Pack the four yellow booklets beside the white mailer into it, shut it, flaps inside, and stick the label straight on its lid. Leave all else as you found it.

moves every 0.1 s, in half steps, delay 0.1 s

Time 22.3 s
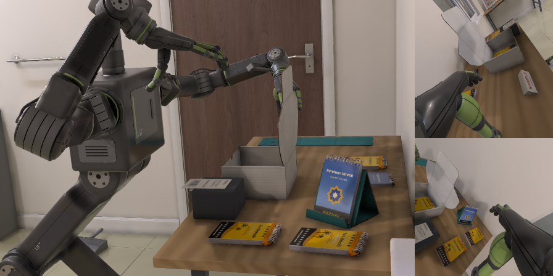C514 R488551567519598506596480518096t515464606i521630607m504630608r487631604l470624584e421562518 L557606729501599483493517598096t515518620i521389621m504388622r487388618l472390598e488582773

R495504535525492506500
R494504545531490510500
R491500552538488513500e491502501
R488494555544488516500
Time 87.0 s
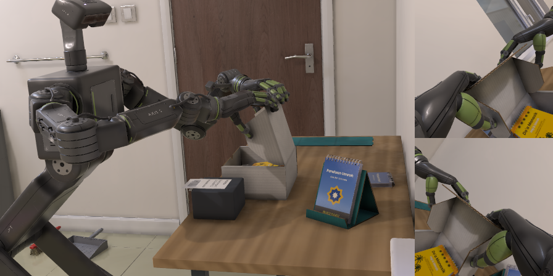C514 R529590634563572530567430526084t513500625i521607623m504591626r488594621l472595607e425579566 L540589671539572442457570557082t513498625i521393623m504409625r488405621l472404607e481617765

R480524505496500493500t502502500 L481522507499502491500r500501500
R481524504496500493500i499493502 L481520507499502491500t501496500i500505502m500501500r500501500
R480524505498500492500 L478518506498502492500t501493500i500504502m500503500r500503500l500502501
R478526506497500490500t501504501i500497501 L478520506497500490500t501493500
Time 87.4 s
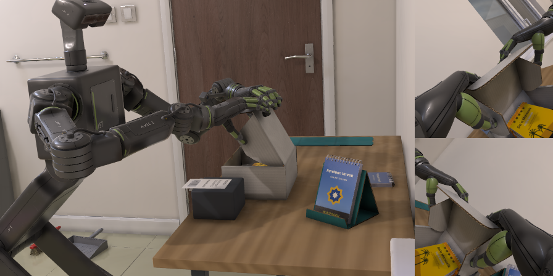C514 R525595635568567529560426529082t514500625i521603625m504591626r488594621l472595607e420589565 L536594672543567440463574556079t514497625i521398625m504410625r488406621l472405607e474622770

R477524504497500490500t501508501i500498501m500498500r500499500l500500501 L478520506497500490500t501493500i500503501m500503500r500503500l500502501
R479524503497500490500t502509500l500499501 L478522506498502489500t501496500l500502501
R481524504497500490500t502507500i500497501 L480522505498502489500t502496500i500502501m500502500r500502500l500502501
R481522507497498490500t502505500i500496501m500498500r500498500l500498501 L480524505497502490500i500503500m500502500r500502500l500502501
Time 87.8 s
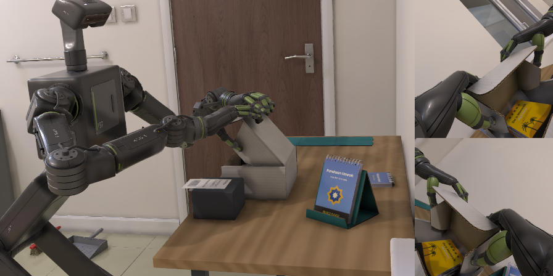C514 R521599636572563528555423531076t513504625i521601626m504589626r488593621l472595607e416596565 L532598673548563439469577555072t513493625i521400626m504413625r488409621l472407608e469625773

R481522507497498490500t501505500i500494501m500496499r500497500l500497501 L481526507497502490500t502496500m500502500
R484520505498500492500t502505500r500497500 L484520505498502492500t502496500m500502500r500502500l500502501
R488516503499500494500t502507500i500496501m500497500r500497500l500498501 L488514503499500494500t502495500i500502500m500503500r500503500l500503501
R490510503499500494500t502509499i500495500m500497500r500497500l500498501 L489508502500500496500t502495500i500503500m500503500r500503500
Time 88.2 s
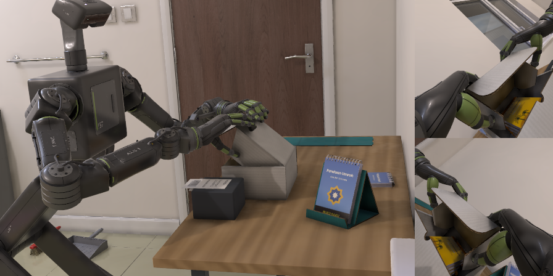C514 R517604637576559527549420534068t513508625i521596627m504586625r488591621l472591608e411604567 L528603674551558437475580554067t513491624i521403626m504415625r488411621l472409609e464628776

R494504501t502509499i500494500m500496500r500497500 Lr500503500l500503500
Ri500494500m500496500r500496500l500496501 Lt502497500m500502500r500503500
Ri500496500m500495500r500494500l500494500 Lt502498500l500502500
Rt501502500i500497499r500494500l500495500 Lt502499500
